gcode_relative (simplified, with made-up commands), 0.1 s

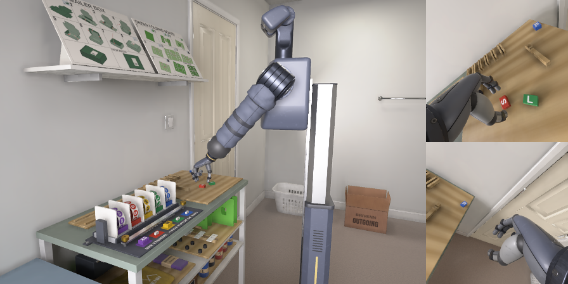R 384 -522 193, 0 0 -100, 92 -40 0, 35, tips 15 21 124, 23 71 125, 6 72 125, -10 40 66, -21 39 60. L 453 -167 51, 1 0 -100, -99 15 -1, 50, tips 15 -14 124, 24 -79 126, 6 -80 126, -10 -40 66, -22 -39 59. Base. Camera 26 1241 492, 25 -96 -16, -97 -25 0

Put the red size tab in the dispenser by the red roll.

T1 G91 G1 X0.0 Y0.0 Z0.0 A0.0 B0.0 C0.0 S35.5
T2 G91 G1 X-0.5 Y-0.3 Z-6.5 A0.1 B0.3 C0.0 S39.7
T2 M100 (thumb) 0.0 -3.0 0.0
T2 M100 (index) 0.0 2.6 0.0
T2 M100 (middle) 0.0 3.0 0.0
